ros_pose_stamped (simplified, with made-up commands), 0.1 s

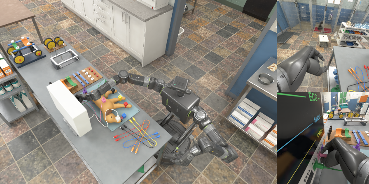R 728 -563 140, 69 -8 -72, -2 -100 9, 2, tips 7 36 123, 16 61 126, 6 45 62, -10 43 56, -22 42 51. L 503 301 251, 23 -62 -75, -94 -34 -1, 9, tips 15 -30 124, 15 -64 125, 6 -43 74, -10 -40 66, -22 -39 60. Base. Camera 1025 457 1446, -46 -45 -76, -73 68 5
right_pose: {position: {x: 0.7284, y: -0.5633, z: 0.1397}, orientation: {x: 0.927, y: 0.010, z: 0.372, w: 0.047}}
right_gripper: {position: 0.0017}
right_thumb: {thumb_x: 0.0070, thumb_y: 0.0361, thumb_z: 0.1225}
right_index: {index_x: 0.0164, index_y: 0.0610, index_z: 0.1257}
right_middle: {middle_x: 0.0065, middle_y: 0.0447, middle_z: 0.0625}
right_ring: {ring_x: -0.0101, ring_y: 0.0430, ring_z: 0.0560}
right_little: {little_x: -0.0218, little_y: 0.0416, little_z: 0.0510}
left_pose: {position: {x: 0.5026, y: 0.3013, z: 0.2509}, orientation: {x: 0.764, y: -0.538, z: 0.293, w: 0.202}}
left_gripper: {position: 0.0091}
left_thumb: {thumb_x: 0.0150, thumb_y: -0.0296, thumb_z: 0.1245}
left_index: {index_x: 0.0152, index_y: -0.0640, index_z: 0.1253}
left_middle: {middle_x: 0.0062, middle_y: -0.0433, middle_z: 0.0744}
left_ring: {ring_x: -0.0098, ring_y: -0.0400, ring_z: 0.0661}
left_little: {little_x: -0.0215, little_y: -0.0390, little_z: 0.0599}
base: {forward: 0.0000, left: 0.0000, turn_left: 0.000}

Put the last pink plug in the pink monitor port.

right_pose: {position: {x: 0.7228, y: -0.5629, z: 0.1380}, orientation: {x: 0.928, y: 0.017, z: 0.369, w: 0.041}}
right_gripper: {position: 0.0036}
right_thumb: {thumb_x: 0.0070, thumb_y: 0.0342, thumb_z: 0.1225}
right_index: {index_x: 0.0164, index_y: 0.0620, index_z: 0.1257}
right_middle: {middle_x: 0.0064, middle_y: 0.0442, middle_z: 0.0629}
right_ring: {ring_x: -0.0100, ring_y: 0.0426, ring_z: 0.0559}
right_little: {little_x: -0.0215, little_y: 0.0416, little_z: 0.0510}
left_pose: {position: {x: 0.5023, y: 0.3013, z: 0.2510}, orientation: {x: 0.764, y: -0.538, z: 0.293, w: 0.202}}
left_gripper: {position: 0.0096}
left_thumb: {thumb_x: 0.0153, thumb_y: -0.0290, thumb_z: 0.1247}
left_index: {index_x: 0.0153, index_y: -0.0649, index_z: 0.1254}
left_middle: {middle_x: 0.0062, middle_y: -0.0433, middle_z: 0.0745}
left_ring: {ring_x: -0.0099, ring_y: -0.0401, ring_z: 0.0664}
left_little: {little_x: -0.0213, little_y: -0.0390, little_z: 0.0602}
base: {forward: -0.0001, left: 0.0000, turn_left: 0.000}
